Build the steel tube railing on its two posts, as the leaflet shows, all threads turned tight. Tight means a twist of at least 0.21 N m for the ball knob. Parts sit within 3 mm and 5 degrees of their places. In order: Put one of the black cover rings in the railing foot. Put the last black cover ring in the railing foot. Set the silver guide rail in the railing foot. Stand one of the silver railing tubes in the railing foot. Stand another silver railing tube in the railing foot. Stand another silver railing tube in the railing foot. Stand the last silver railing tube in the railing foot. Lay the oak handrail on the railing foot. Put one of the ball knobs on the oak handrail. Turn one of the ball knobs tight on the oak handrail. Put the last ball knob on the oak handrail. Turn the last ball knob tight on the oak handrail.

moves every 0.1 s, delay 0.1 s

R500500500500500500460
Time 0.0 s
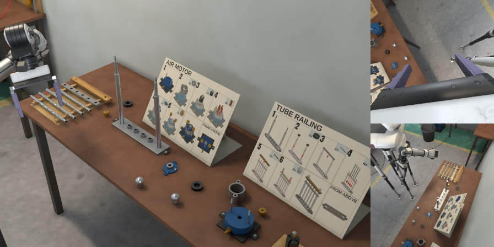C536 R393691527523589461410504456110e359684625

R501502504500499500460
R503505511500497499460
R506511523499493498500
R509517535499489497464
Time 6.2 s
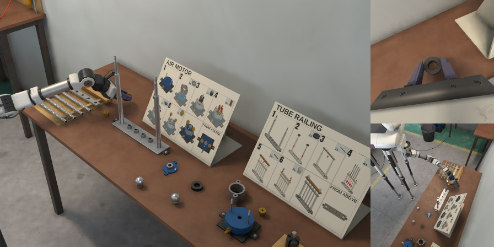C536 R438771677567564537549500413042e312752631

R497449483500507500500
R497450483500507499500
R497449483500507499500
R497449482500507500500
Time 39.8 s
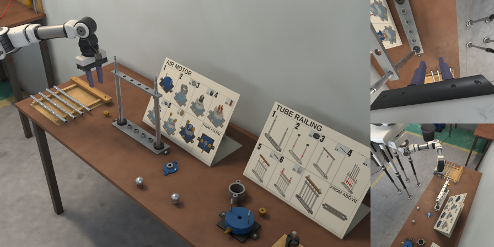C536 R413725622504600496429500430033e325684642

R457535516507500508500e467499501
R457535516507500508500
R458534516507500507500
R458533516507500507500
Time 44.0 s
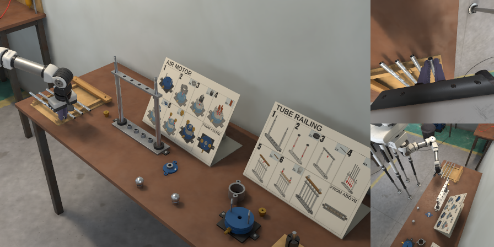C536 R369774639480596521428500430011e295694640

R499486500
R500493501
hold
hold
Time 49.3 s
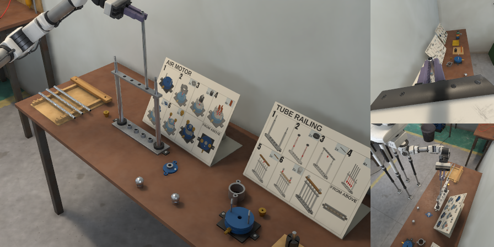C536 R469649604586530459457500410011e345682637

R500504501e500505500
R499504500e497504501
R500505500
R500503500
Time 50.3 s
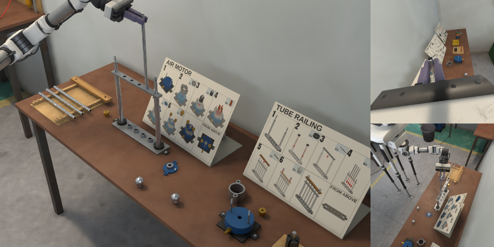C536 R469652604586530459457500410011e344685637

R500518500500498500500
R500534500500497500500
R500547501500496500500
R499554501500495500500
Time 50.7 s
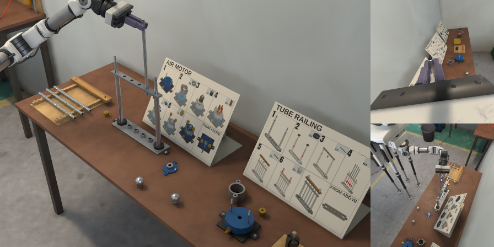C536 R469662604588530462460500408011e340693639

R499556500500495500500
R500556500500495500500
R501556501500495501500
R500555501500495501500
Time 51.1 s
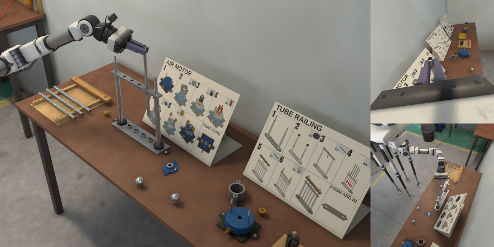C536 R469683604590530468467500406011e335703639

R500551500500496500500
R500542500499497500500
R500532500500498500500
R500523500
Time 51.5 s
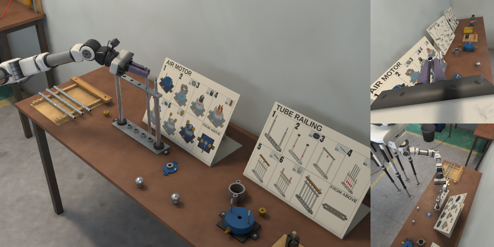C536 R469705604592530473472500404011e330715637

R500517500
R500512501
R500508501
R500504500
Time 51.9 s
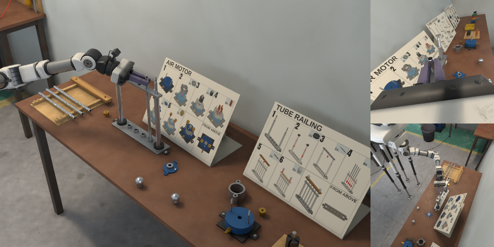C536 R469713604592530474473500404011e329720635

hold
hold
hold
R500503500500499501511
hold
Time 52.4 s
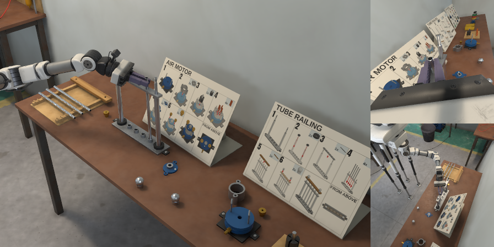C536 R469713604592529474473500404011e329721635

hold
hold
hold
R500499500
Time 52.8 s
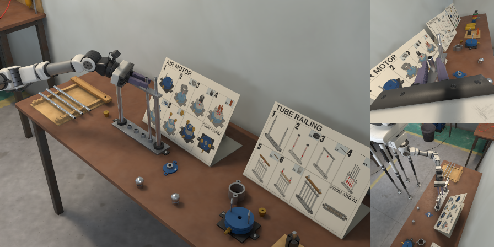C536 R469714604592530475474500404022e329721635

hold
hold
hold
hold
hold
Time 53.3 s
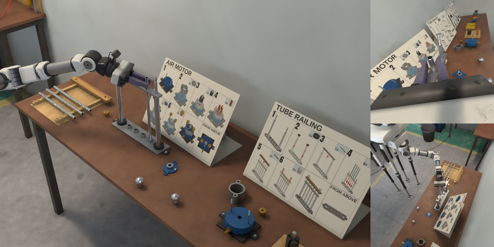C536 R469714604592530475474500404022e329721635

R493498502
R484496504500501500511
R473495505501501502500
R466496506502501504500
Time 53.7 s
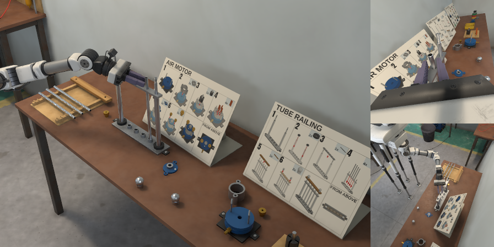C536 R464713605592530474473500404024e326721635

R463504504505503509500
R463512501507504513500
R464516501509505515500
R466518504509505516500
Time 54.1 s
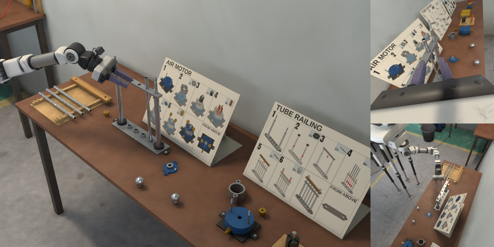C536 R448715606585545474469504405033e314716638

R468520508509505516500
R469521512509505516500
R470521514509505516500
R470522516509505516500
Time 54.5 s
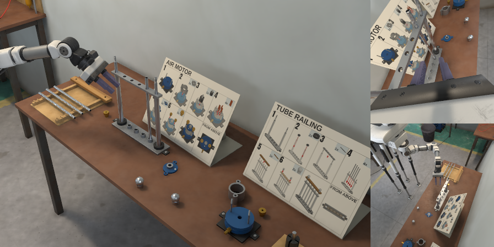C536 R434723611571567476461509408033e306706640

R470522517509505516500
R470521518509505516500
R471521518509504516500
R470521518509504516500
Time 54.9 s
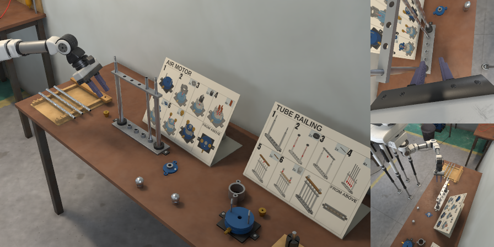C536 R420734619549586483451511413033e302695641

R470520518509505516500
R470520518509505516500
R470520518509505516500
R470519519509504516500
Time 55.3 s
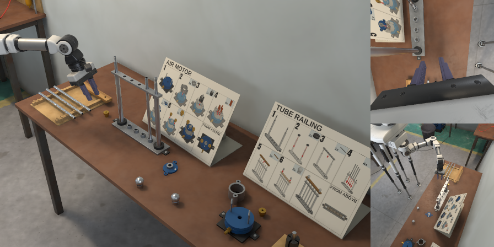C536 R408742626529595491444510418033e301690641

R470519519509504516500
R470519518510505516500
R470519518509505515500
R470518519509505515500
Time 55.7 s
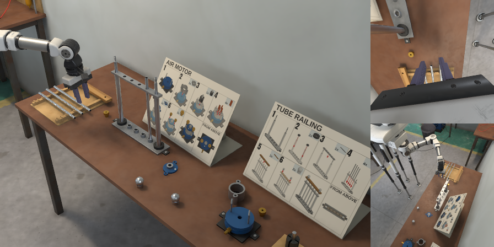C536 R395750634506600504436507423033e301683641

R470518519509504516500
R471518518509504516500e508493500
R475521516508504513500e504501501
R480525513506503510500e506504501
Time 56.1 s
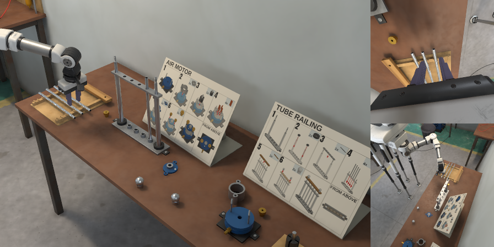C536 R382758642485597517430502428033e303679641

R487530509e506509501
R493531505501500502500e503515502
R497523503
R499515501
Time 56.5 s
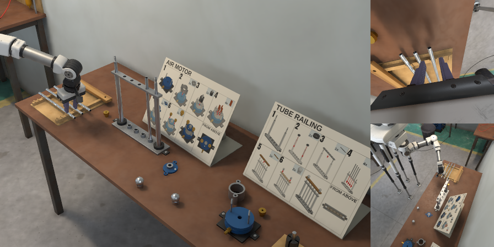C536 R377771646478595521429500430033e305683642

R500508500
R501503500
hold
R500500500
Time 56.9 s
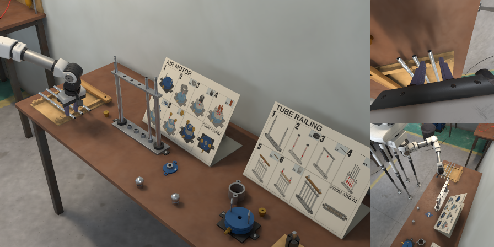C536 R377773646478595521429500430033e305685642

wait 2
R500503500
R500507500
R500511500
R500514501
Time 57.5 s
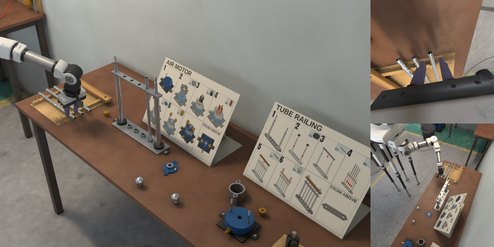C536 R377775646479595521429500430033e305686642

R500512500
R500508500
R500504500
hold
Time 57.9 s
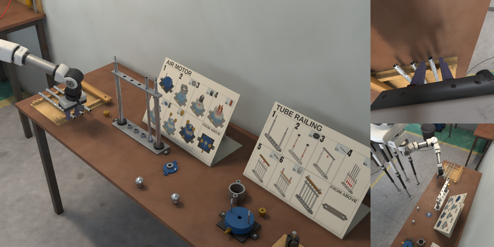C536 R377780646478595521429500430033e306688642

hold
R500500500500500500467
hold
hold
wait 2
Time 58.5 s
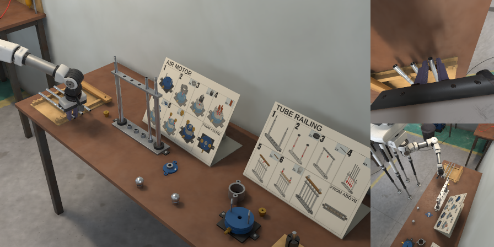C536 R377780646478595521429500430014e306688642

hold
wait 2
R500491500
R500481500
R503469498499500499500
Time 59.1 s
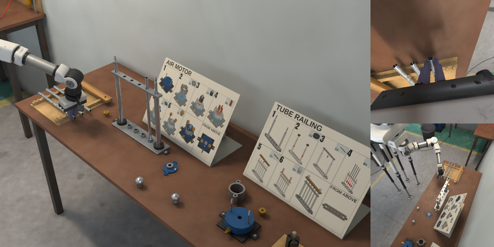C536 R377778646479595521429500430011e306688642

R509459495498499496500
R518454491495497492500
R526453487493496488500e492491498
R530454485492496486500
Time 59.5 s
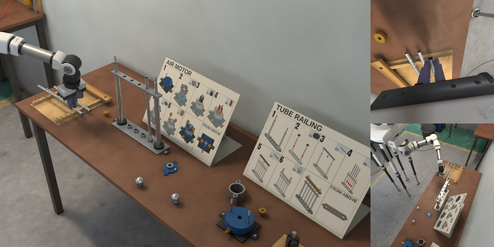C536 R381762644485597517431502428011e303680641

R531453485492496485500
R531452485492496485500
R531453485491496485500
R531453485491496485500
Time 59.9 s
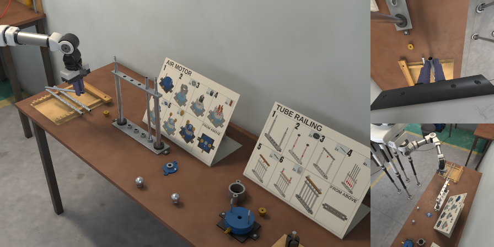C536 R396739637508600503437508423011e301678640

R532453485491496485500
R531452485492495486500
R531452485492495485500
R531451486492496485500
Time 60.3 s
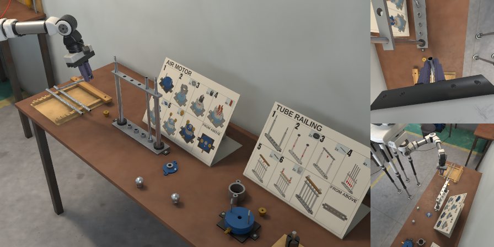C536 R408721631527596492444510418011e302677641

R531451486491496485500
R531451486491496485500
R531451486491495485500
R530451486492495485500
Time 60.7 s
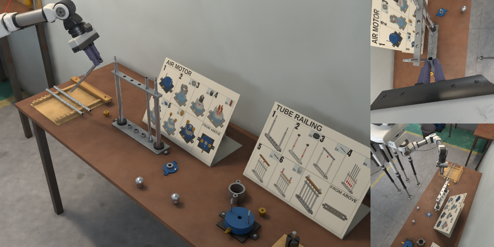C536 R422700625549586483452510413011e306676641

R530450486492496485500
R530450486492496485500
R531450487491495485500e518500501
R530449487491495485500
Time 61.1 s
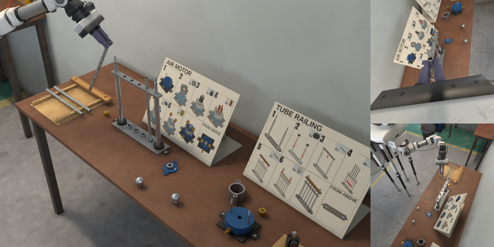C536 R435679619567570477460508409011e313674641

R530449487491496485500
R530450488492496484500
R531451490492495484500
R530456492491495485500
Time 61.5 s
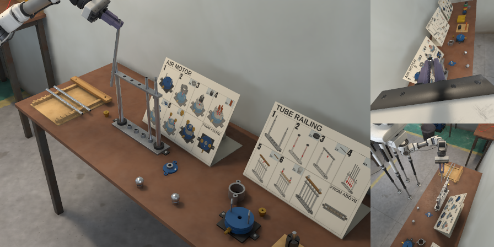C536 R448657614583550474467504406011e322673641

R527466495492496487500
R519486501496497492500
R510504504499499497500
R504509504
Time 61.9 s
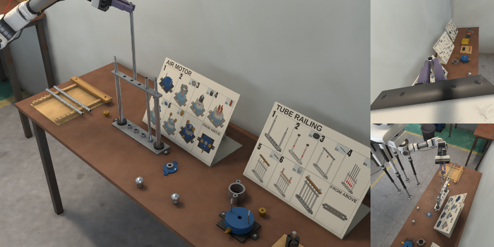C536 R460643611591532475473500404011e329671640

R502507502
R501504501500500500500
R501502501
hold
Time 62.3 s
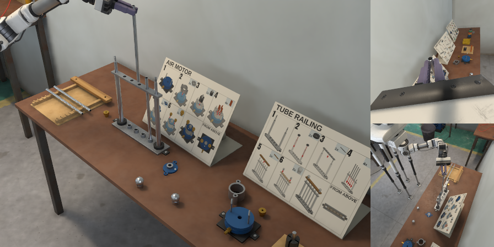C536 R461646613592531475473500404011e330673640

R500501500
hold
hold
hold
